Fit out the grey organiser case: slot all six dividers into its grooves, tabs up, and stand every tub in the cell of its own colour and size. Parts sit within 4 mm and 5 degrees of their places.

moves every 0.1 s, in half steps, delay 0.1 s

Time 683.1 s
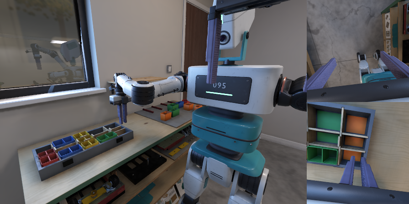C516 R458586456499600500571501571017e488527387 L543510313500600500429500571128e616461317

R578500577
R579500575
R581500575
R583498573
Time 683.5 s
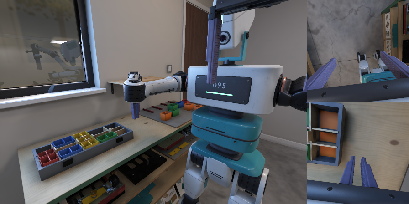C516 R478586475499600500571501571017e478526398 L543511313500600500429500571128e616461317

R583498573
R583500573
R583500571
R583500569
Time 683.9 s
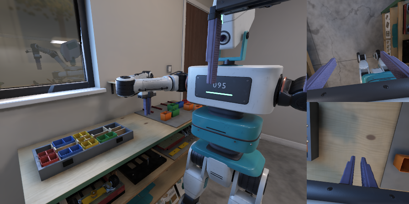C516 R494586488499600500571501571017e466524419 L543511313500600500429500571128e616461317

R585500567e467498627
R587500567
R587500567
R588502565
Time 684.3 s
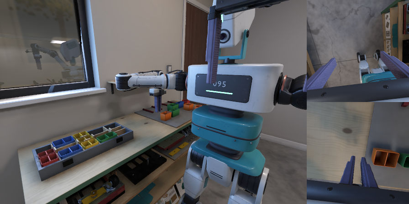C516 R513586503499600500571501571017e461522450 L543511313500600500429500571128e616460317

R588500565
R590500566
R590500564
R590502562
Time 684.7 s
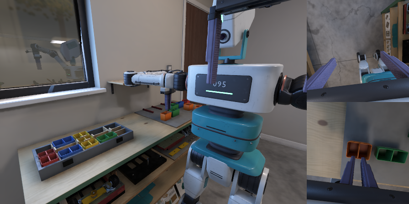C516 R533586518499600500571501571017e469521480 L543510313500600500429500571128e616460317

R590502562
R592500560
R592500558500500498500
R592502558
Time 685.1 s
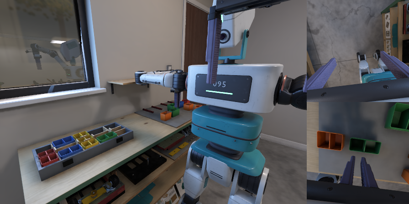C516 R553586531499600499571501571017e485523502 L543510313500600500429500571128e616460317

R592502560
R592502558
R592502558
R592502558
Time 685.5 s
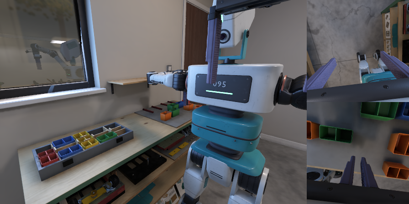C516 R577587545500600499570501571017e505525516 L543510313500600500429500571128e616460317

R593502556
R593502554
R589504554e598494522
R574510544
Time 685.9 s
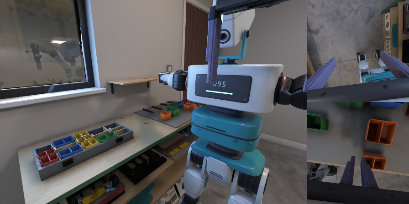C516 R595588555499600499570501571017e528526523 L543511313500600500429500571128e616460317

R549516531
R524516519
R507508509
hold
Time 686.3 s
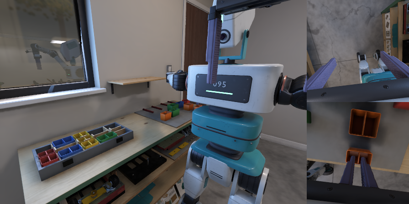C516 R602591559500600500571500571017e536526524 L543510313500600500429500571128e616460317

hold
R500510502
R500522504
R500532504
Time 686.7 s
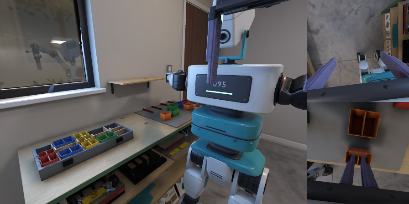C516 R602593560500600500571500571017e536527524 L543510313500600500429500571128e616460317

R500536502
R500534500
R500526502
R500514500
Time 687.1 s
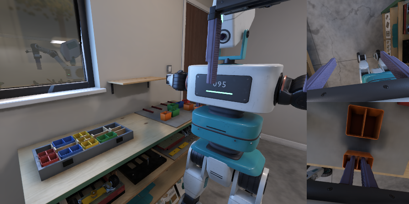C516 R602600560500600500571500571017e536530524 L543510313500600500429500571128e616460317

hold
R500500500
R500500502500498500483
hold
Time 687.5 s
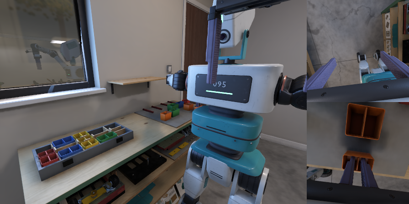C516 R602601560500600500570500571017e536530524 L543510313500600500429500571128e616460317

R500500500500500500500
hold
hold
hold
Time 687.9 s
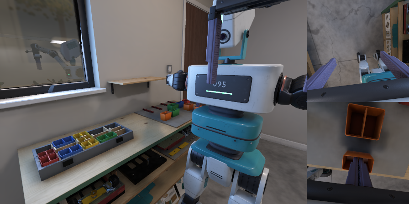C516 R602601560500600500570500571002e536530524 L543510313500600500429500571128e616460317

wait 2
R500482500
R500460500
R498438498
R494426495
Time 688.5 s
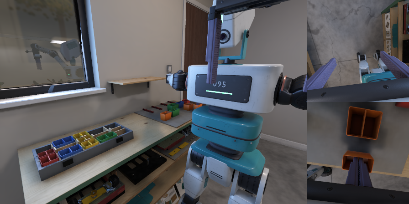C516 R602591560500600500570500571002e536527524 L543510313500600500429500571128e616460317

R483428488
R466442478
R443466464
R427486450
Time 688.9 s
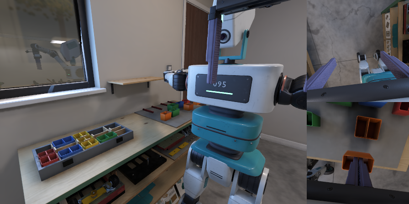C516 R594580555500600501570499571002e527523523 L543510313500600500429500571128e616460317

R415496443
R412498440
R412498440
R412498442
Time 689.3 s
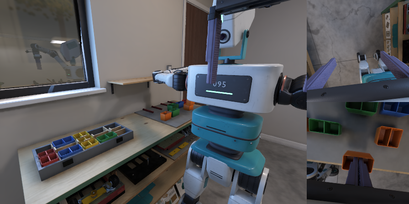C516 R575579543501600501570499571002e505523516 L543510313500600500429500571128e616460317

R412498442
R412498440
R412498440
R412498442
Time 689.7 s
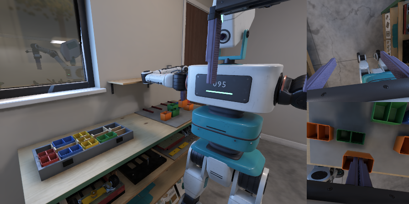C516 R556579530500600501570499571002e486523503 L543510313500600500429500571128e616460317

R412498442
R412498440e429504410
R412498440e438510403
R412500442e445514392
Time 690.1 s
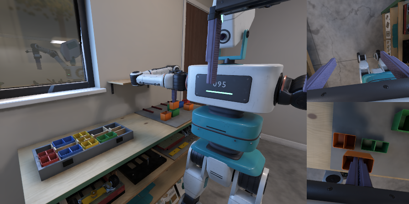C516 R534578516500600501570499571002e470524483 L543511313500600500429500571128e616460317

R414500443e454508387
R414500441e463492377
R412500442e476474367
R412498442e487472358
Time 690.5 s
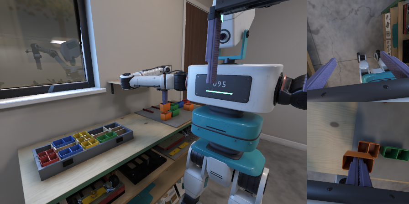C516 R517578504500600500570499571002e461523455 L543510313500600500429500571128e616460317

R412498442
R412500442e516490369
R412502442e527482374
R412500442
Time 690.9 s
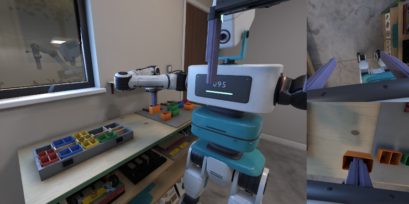C516 R495578490501600500570499571002e464520424 L543511313500600500429500571128e616460317

R412500442
R412502442e543494414
R414502443e544482424
R414500443e541490438
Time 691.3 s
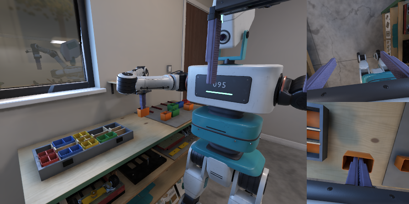C516 R475578477501600500570499571002e474519404 L543510313500600500429500571128e616460317

R412500442
R412502442
R412502442
R414502443
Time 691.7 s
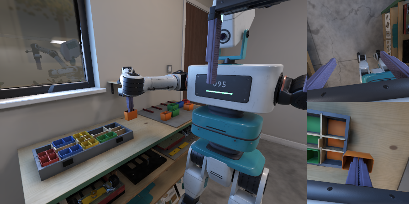C516 R458579466501600500570499571002e481521395 L543511313500600500429500571128e616460317

R419504447
R428508454
R451518469
R475526485
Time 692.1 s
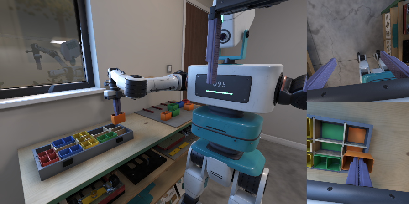C516 R442582455501600500570499571002e482523393 L543511313500600500429500571128e616460317

R490518495
hold
hold
hold
R500504502
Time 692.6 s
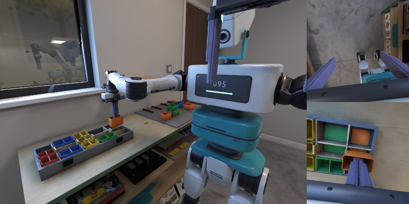C516 R442583455500600500570500571002e483524392 L543510313500600500429500571128e616460317

R502510504
R502518502
R500522502500502502500
R500524500
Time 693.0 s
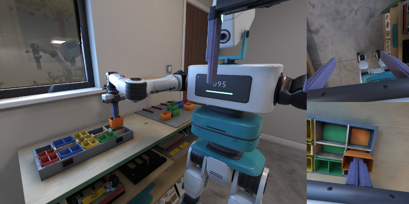C516 R442587456499600500571500571002e483526393 L543510313500600500429500571128e616460317

R500524500500500500500
R500526500
R500530500
R500534500
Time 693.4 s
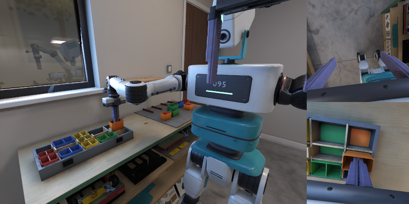C516 R442593456500600500571500571002e483529393 L543510313500600500429500571128e616460317

R500534500
R500534500
R500530500
R500518500
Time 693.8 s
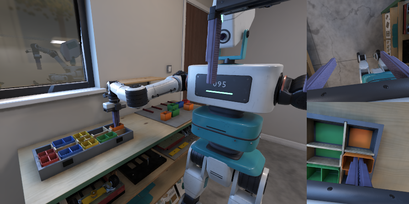C516 R442600456500600500571500571002e483533393 L543510313500600500429500571128e616460317

hold
hold
hold
R500500500500500500511
hold
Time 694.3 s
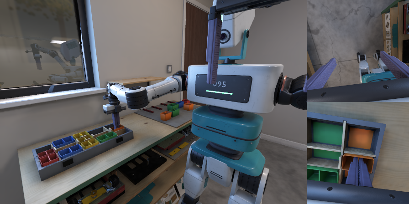C516 R442601456500600500571500571002e483534393 L543511313500600500429500571128e616460317

hold
hold
R500490500
R500474500
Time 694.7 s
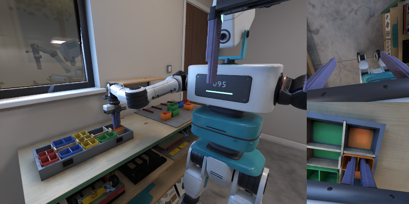C516 R442599456500600500571500571013e483533393 L543510313500600500429500571128e616460317

R502456502
R507440507
R520446518e494466503
R541470534
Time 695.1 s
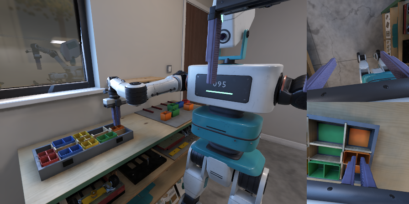C516 R445588459499600500571500571013e482527393 L543510313500600500429500571128e616460317

R559488550500500500504
R570494562
R577496568
R579498569
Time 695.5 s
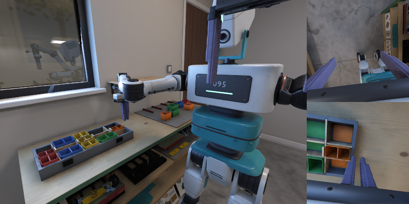C516 R459587471499600500571501571017e478526398 L543511313500600500429500571128e616460317

R579498569
R579496569
R579496569
R579498569
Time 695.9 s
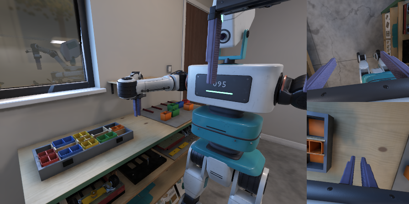C516 R479586488499600500571501571017e469525412 L543511313500600500429500571128e616460317

R579498569
R579498569
R579498569
R581498567
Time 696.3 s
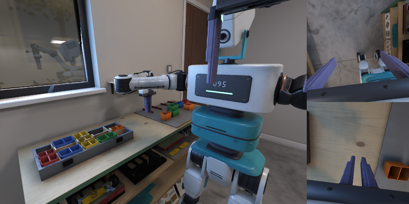C516 R497586503499600499571501571017e462523434 L543510313500600500429500571128e616460317

R581500567
R579500569
R579498569
R579498569
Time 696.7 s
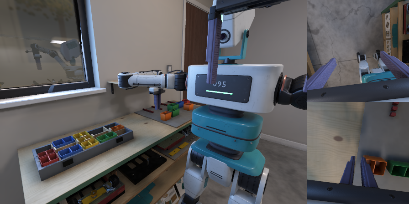C516 R515586518499600499571501571017e462522461 L543510313500600500429500571128e616460317

R579500569
R581500567
R581500567
R579502569
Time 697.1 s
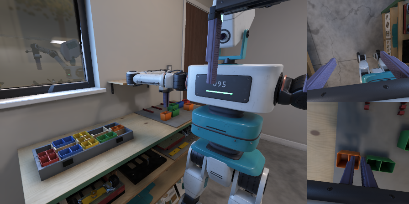C516 R533586533499600499570501571017e471522485 L543510313500600500429500571128e616460317

R579502569
R579500569
R579500569
R579502569502500498500
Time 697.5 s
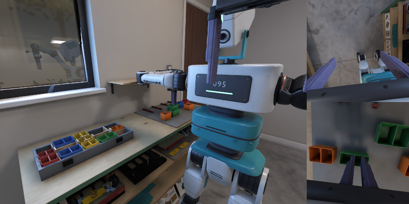C516 R548586546499600499570501571017e487523504 L543510313500600500429500571128e616460317

R577504568
R577504568
R579502571
R579502571
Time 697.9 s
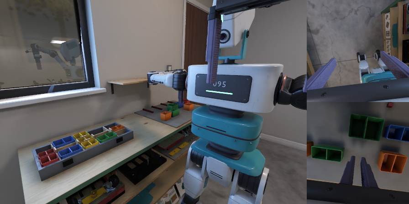C516 R566587561500600499570501571017e506525517 L543510313500600500429500571128e616460317

R575504568
R571504568
R558510556
R538518538e553498508
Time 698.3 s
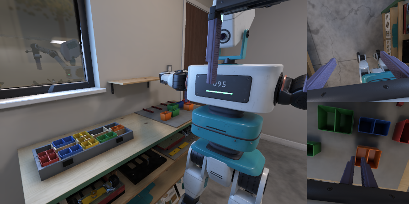C516 R582588575500600499570501571017e528526523 L543510313500600500429500571128e616460317

R516518520
R505506509
hold
hold
R498500502
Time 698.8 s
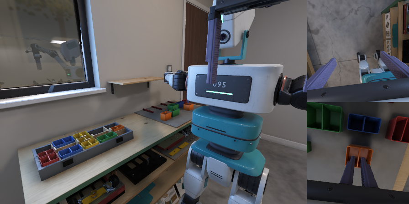C516 R584590577500600500571500571017e532526524 L543510313500600500429500571128e616460317

R498506502
R500516504
R500526504
R500534502
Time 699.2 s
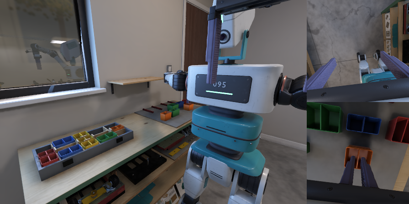C516 R584595578500600500570500571017e532527524 L543510313500600500429500571128e616460317

R500536502
R500532500
R500520500
R500508500
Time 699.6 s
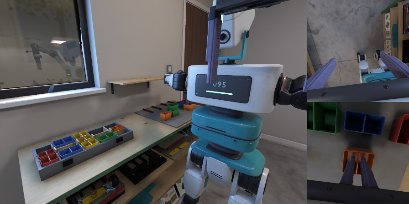C516 R584600578500600500570500571017e532529524 L543510313500600500429500571128e616460317

hold
hold
R500500500500500500483
hold
hold
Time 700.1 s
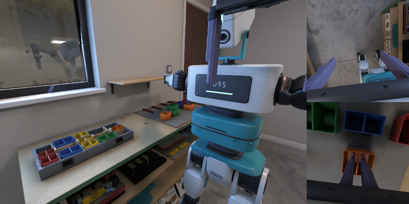C516 R584600578500600500570500571009e532530524 L543510313500600500429500571128e616460317

hold
hold
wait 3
R500482500
R500460500
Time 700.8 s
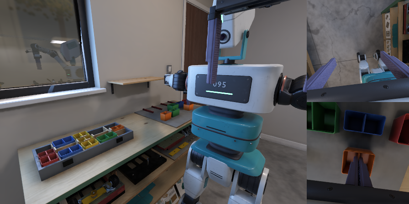C516 R584599578500600500571500571002e532529524 L543510313500600500429500571128e616460317

R498438500
R494424495
R481428486
R466444474
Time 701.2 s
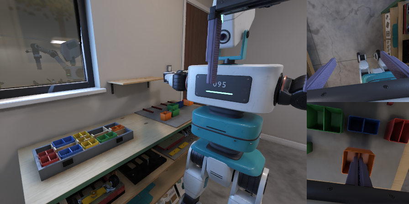C516 R582584576500600500570500571002e529524523 L543510313500600500429500571128e616460317

R446468458
R429486444
R420496435
R419498431
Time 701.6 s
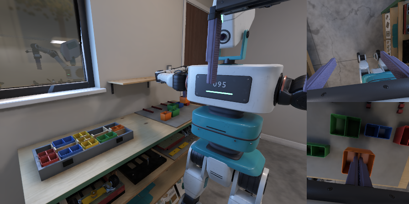C516 R568580565500600501571499571002e510523518 L543510313500600500429500571128e616460317

R419496431
R419496431
R419498429
R421498427
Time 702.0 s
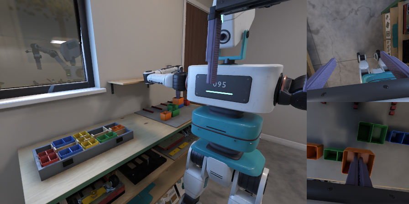C516 R548579548500600501571499571002e489523506 L543510313500600500429500571128e616460317

R423498428
R423498428
R423498426
R426500424e441508411
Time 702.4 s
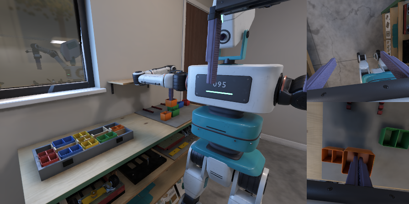C516 R531578532500600501570499571002e474523489 L543510313500600500429500571128e616460317

R426500424e448512404
R428498424
R428498422e466492388
R428500420e474484383
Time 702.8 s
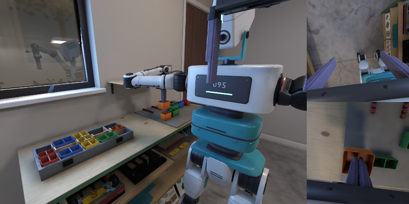C516 R515578515500600501571499571002e463524465 L543510313500600500429500571128e616460317

R428500422e485474376
R427500426e493482371
R423498428e507492374
R421500431e519480375
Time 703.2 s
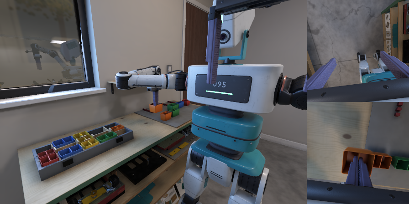C516 R500578500500600501571499571002e462521436 L543510313500600500429500571128e616460317

R418500435e528482388
R416500439e531502397
R412500442e533518413
R409502444e534512429
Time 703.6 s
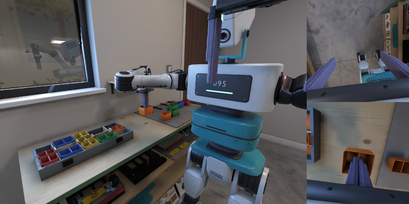C516 R479578485501600501570499571002e469521413 L543511313500600500429500571128e616460317

R407502448e530510445
R406500452
R404502456
R402502460
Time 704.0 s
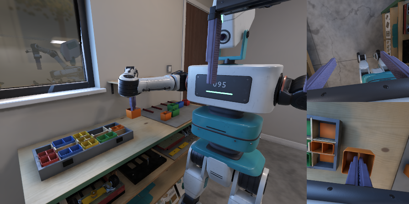C516 R461578476501600500570499571002e474523403 L543510313500600500429500571128e616460317

R401502464
R401502467
R406504474
R416508479
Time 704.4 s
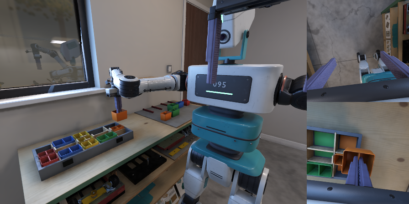C516 R437579467501600500570499571002e474523403 L543510313500600500429500571128e616460317

R443518488
R470526495
R490518501
R498506502
